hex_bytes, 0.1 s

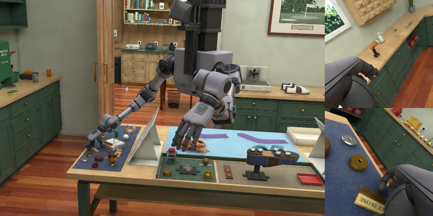R -431 906 2084, 0 100 0, -89 0 -45, 29, tips 15 17 108, 24 76 110, 5 44 75, -11 40 67, -27 38 59. L 93 410 1047, -17 98 8, 58 4 81, 96, tips 15 12 123, 26 -105 124, 5 -106 125, -16 -106 122, -40 -102 103. Base. Camera 906, 1 27 96, 100 -3 0

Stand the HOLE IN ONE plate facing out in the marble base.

801801807800800800B28800800800800800800800800800800800800800800800800800800800800800000800800800800800800800800800800800800800800800800800800
